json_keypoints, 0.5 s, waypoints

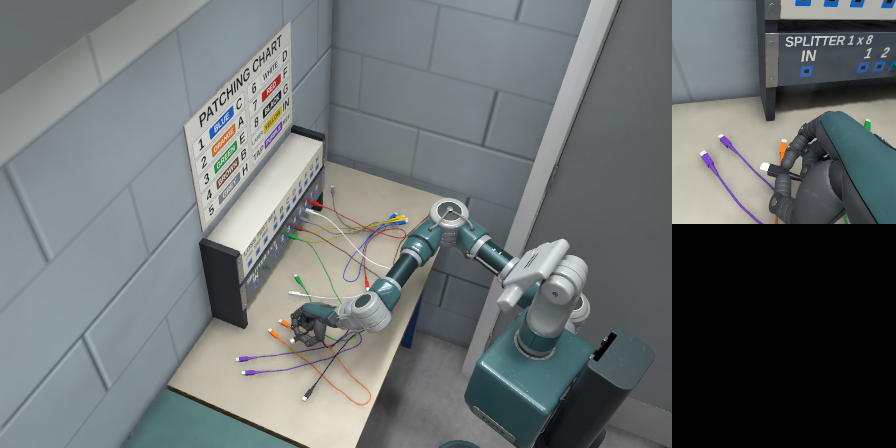R 505 219 73, 16 53 -83, 98 -18 7, 0, tips 17 36 106, 19 57 108, 6 45 63, -10 42 56, -22 42 51. Base. Camera -102 791 1345, 46 -52 -72, -72 -69 4
{"arm": {"points": [486.4, 155.1, 173.3, 495.6, 220.6, 72.6, 515.3, 216.9, 74.0], "thumb": [17.3, 35.8, 105.8], "index": [18.7, 56.8, 107.9], "middle": [6.3, 44.7, 63.0], "ring": [-10.5, 42.1, 56.3], "little": [-21.7, 41.7, 51.1]}, "base": [0.0, 0.0, 0.000]}

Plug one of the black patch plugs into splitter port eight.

{"arm": {"points": [538.2, 55.3, 204.4, 562.9, 116.5, 103.7, 580.6, 107.3, 104.4], "thumb": [18.3, 41.8, 103.8], "index": [19.7, 49.8, 104.4], "middle": [6.3, 44.7, 62.9], "ring": [-10.5, 43.1, 55.3], "little": [-21.2, 41.6, 51.0]}, "base": [0.1, 0.0, 0.000]}
